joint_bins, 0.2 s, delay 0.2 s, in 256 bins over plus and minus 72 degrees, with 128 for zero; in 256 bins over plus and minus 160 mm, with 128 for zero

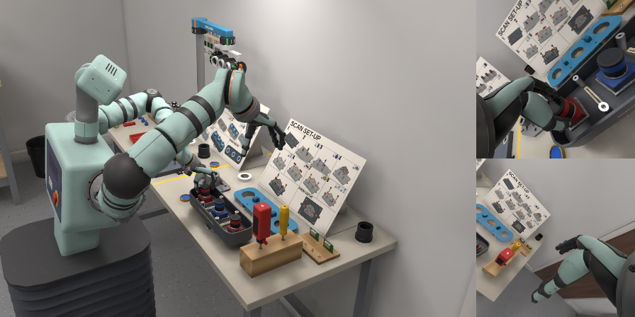R joints 46 132 -8 100 152 -90 42, 391 -404 1263, 0 1 -100, 100 0 0, 81, tips 13 -10 103, 18 89 104, 3 90 105. L joints 96 46 -91 124 79 -100 140, 452 54 892, 0 0 -100, -100 -5 0, 43, tips 13 -11 104, 18 -67 106, 3 -67 105. Torso joints 210. Base. Camera -157 -1238 1746, 45 77 -46, 87 -50 1

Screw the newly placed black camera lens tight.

128 128 128 128 128 128 128 255 128 128 128 128 128 128 128 128 128 128 128 128 128 128 128 128 112 128 124 128 128 132 128 128 132 128 128 128 128 128
